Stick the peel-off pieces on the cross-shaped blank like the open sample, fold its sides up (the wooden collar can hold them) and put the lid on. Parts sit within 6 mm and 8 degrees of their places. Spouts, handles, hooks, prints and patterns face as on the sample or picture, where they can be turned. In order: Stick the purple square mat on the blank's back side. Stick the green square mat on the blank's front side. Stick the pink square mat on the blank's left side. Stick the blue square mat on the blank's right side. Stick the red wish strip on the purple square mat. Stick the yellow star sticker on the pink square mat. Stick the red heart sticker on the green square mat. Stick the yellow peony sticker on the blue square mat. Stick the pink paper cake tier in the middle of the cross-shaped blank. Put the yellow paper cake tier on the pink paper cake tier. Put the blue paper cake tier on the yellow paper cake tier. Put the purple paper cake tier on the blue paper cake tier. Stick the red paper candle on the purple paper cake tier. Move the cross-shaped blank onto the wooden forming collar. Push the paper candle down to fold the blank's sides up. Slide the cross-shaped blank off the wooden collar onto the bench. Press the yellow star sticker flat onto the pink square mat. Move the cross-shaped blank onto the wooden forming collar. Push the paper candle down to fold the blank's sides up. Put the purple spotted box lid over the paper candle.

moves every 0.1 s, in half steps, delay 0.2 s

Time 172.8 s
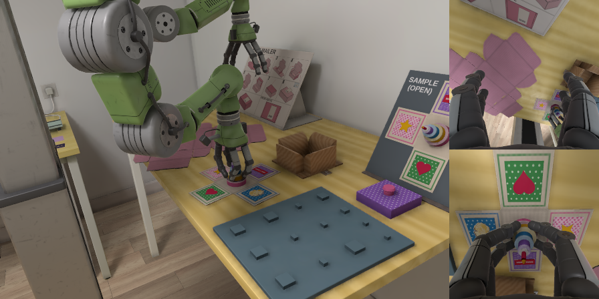C523 R498611463500600500441500580010t519488646i518514645m482523646r482478646e463550394 L514557552500600500573500431126t518574647i518426647m482426647r482574647e454511507

R500484498
R500464498
R500442500500502500500
R500428500500504500500
R513422504500504500500t499506497i500491496m500487496r500513496
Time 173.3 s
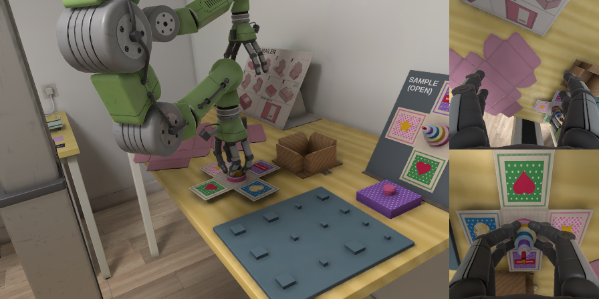C523 R498606463500600500441500581010t519488646i518514645m482523646r482478646e463549394 L514557553500600500573500431126t518574647i518426647m482426647r482574647e454511507

R529426511498504500500t499508496i500489495m500485495r500515495
R549446520498506500500t499509496i500487495m500483495r500516495
R566468527500506500500
R578486529500506500500
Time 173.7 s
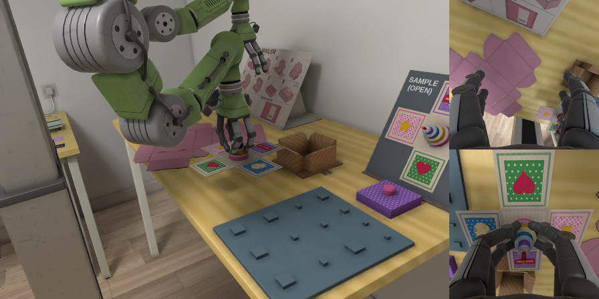C523 R502590465500600500443500582009t519488645i518514645m482523646r482478646e466547398 L514557552500600500573500431126t518574647i518426647m482426647r482574647e454511507

R580496530500506500500
R576500529500506500500
R576498529500506498500
R578498529
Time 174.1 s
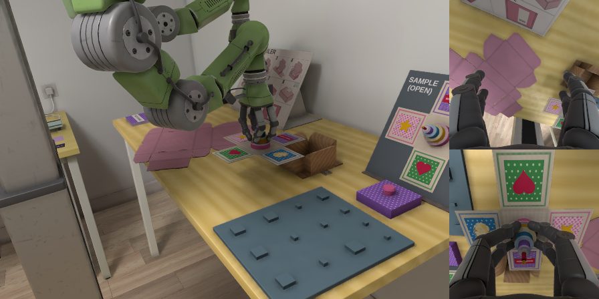C523 R519588472499600500447500585009t519488645i518513645m482522646r482478646e474544409 L514557553500600500573500431126t518574647i518426647m482426647r482574647e454511507

R578498529500504498500
R576498529502506498500
R576500529502506498500
R567500525500506498500
